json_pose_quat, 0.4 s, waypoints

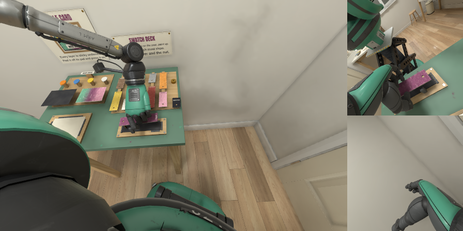R 502 -129 1256, 63 78 -4, 78 -62 11, 96, tips 15 -12 123, 21 106 124, 4 106 125, -13 107 122, -28 104 102. L 316 266 858, -1 3 -100, 90 44 0, 19, tips 17 -23 107, 17 -69 108, 6 -45 64, -10 -42 58, -21 -41 52. Base. Head 23 47. Camera 144 31 1244, 50 26 -82, 38 -92 -6
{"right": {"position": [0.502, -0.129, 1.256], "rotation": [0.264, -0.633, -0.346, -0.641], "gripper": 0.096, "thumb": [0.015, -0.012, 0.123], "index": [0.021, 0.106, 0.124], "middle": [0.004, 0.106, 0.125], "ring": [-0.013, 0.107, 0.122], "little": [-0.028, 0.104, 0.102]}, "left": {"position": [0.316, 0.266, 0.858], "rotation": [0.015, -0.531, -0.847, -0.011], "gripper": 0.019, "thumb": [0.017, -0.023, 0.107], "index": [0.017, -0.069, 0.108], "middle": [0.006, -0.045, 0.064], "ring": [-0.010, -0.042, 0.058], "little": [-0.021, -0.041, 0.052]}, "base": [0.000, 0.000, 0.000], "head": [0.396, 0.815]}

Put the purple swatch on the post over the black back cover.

{"left": {"position": [0.312, 0.271, 0.850], "rotation": [0.017, -0.529, -0.848, -0.012], "gripper": 0.004, "thumb": [0.017, -0.026, 0.105], "index": [0.017, -0.066, 0.106], "little": [-0.021, -0.040, 0.053]}}
